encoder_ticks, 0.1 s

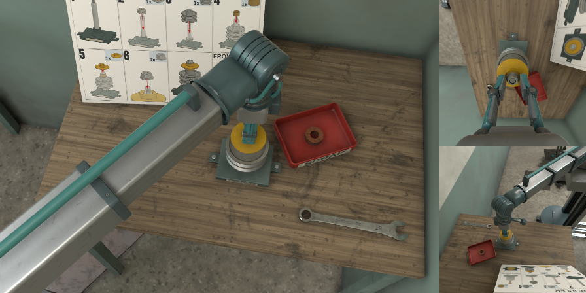R joints -53 94 171 171 0 -94 -132, 536 635 171, 0 0 -100, -8 100 0, 29. Torso joints 654. Base. Camera 548 203 1008, -7 42 -91, 99 17 0
1450,3117,171,171,2048,978,543,29,654,0,0,2048

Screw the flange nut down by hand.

1450,3117,171,171,2048,979,543,14,654,0,0,2048
